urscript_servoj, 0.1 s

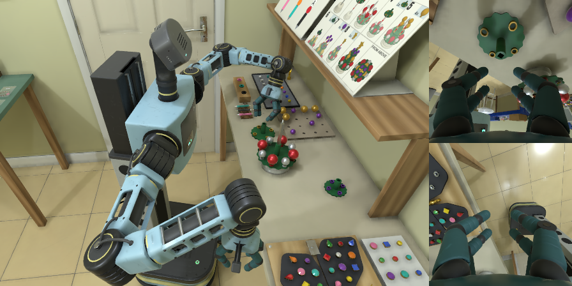R joints 139 96 -113 118 -81 115 26, 337 -421 937, 0 0 -100, -100 1 0, 32, tips 19 -24 131, 19 24 131, -19 23 131, -19 -24 131. L joints 92 77 -84 112 -60 93 11, 376 259 888, -21 -40 -89, 89 -45 -1, 40, tips 19 28 131, 19 -28 131, -19 -28 131, -19 28 131. Torso joints 547. Base. Camera 340 -765 1601, -13 74 -65, 99 17 0
servoj([2.4269, 1.6769, -1.9700, 2.0667, -1.4213, 2.0103, 0.4551]) # right
rq_move(182) # right
set_thumb([0.019, -0.024, 0.131]) # right
set_index([0.019, 0.024, 0.131]) # right
set_middle([-0.019, 0.023, 0.131]) # right
set_ring([-0.019, -0.024, 0.131]) # right
servoj([1.6088, 1.3516, -1.4579, 1.9589, -1.0412, 1.6295, 0.1946]) # left
rq_move(164) # left
set_thumb([0.019, 0.028, 0.131]) # left
set_index([0.019, -0.028, 0.131]) # left
set_middle([-0.019, -0.028, 0.131]) # left
set_ring([-0.019, 0.028, 0.131]) # left
set_torso([0.547])
set_base([0.000, 0.000, 0.0000])

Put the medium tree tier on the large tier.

servoj([2.4265, 1.6778, -1.9698, 2.0681, -1.4211, 2.0101, 0.4561]) # right
rq_move(183) # right
set_thumb([0.018, -0.023, 0.131]) # right
set_ring([-0.019, -0.023, 0.131]) # right
servoj([1.5990, 1.3550, -1.4647, 1.9621, -1.0495, 1.6173, 0.1867]) # left
set_base([0.000, 0.000, -0.0002])
